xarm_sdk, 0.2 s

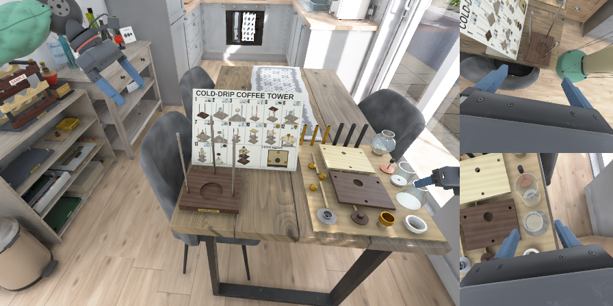R 538 -668 124, 49 -9 -87, -19 -98 0, 72. L 737 203 379, -10 -52 -85, -98 19 1, 110. Base. Camera 143 -10 651, 75 -7 -66, -9 -100 0
right.set_servo_cartesian([538.2, -667.8, 123.9, -180.0, -29.9, -10.8])
right.set_gripper_position(556)
left.set_servo_cartesian([736.9, 202.6, 378.8, 179.6, -32.0, -100.7])
left.set_gripper_position(850)
base.move(0.0, 0.0, 0.0)

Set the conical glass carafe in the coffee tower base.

right.set_servo_cartesian([541.4, -665.8, 120.1, -180.0, -30.0, -10.8])
left.set_servo_cartesian([736.7, 202.7, 378.9, 179.6, -32.0, -100.7])
base.move(0.0, 0.2, 0.0)
